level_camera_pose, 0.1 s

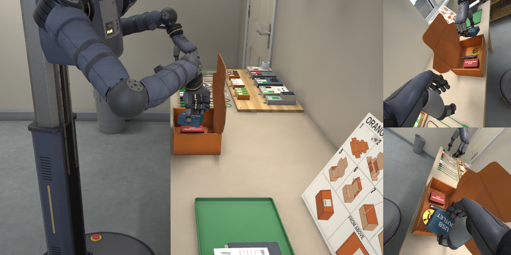R 14 526 1318, -1 100 0, 27 0 96, 47, tips 16 14 124, 21 76 125, 4 76 125, -13 75 122, -28 90 109. L -22 468 1687, 0 100 1, -72 0 70, 38, tips 15 -20 124, 21 -74 125, 4 -74 125, -13 -74 122, -27 -76 109. Base. Camera 1505, 1 40 92, 100 -3 0
R504631580499600500527500596047t500500500i500500500m500500500r500500500l500500500 L494617672500600501428500570038t500500500i500500500m500500500r500500500l500500500 B500500500

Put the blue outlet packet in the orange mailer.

R504631593500600500514500599032t500511499i500494499m500495499r500499500 Li500499500
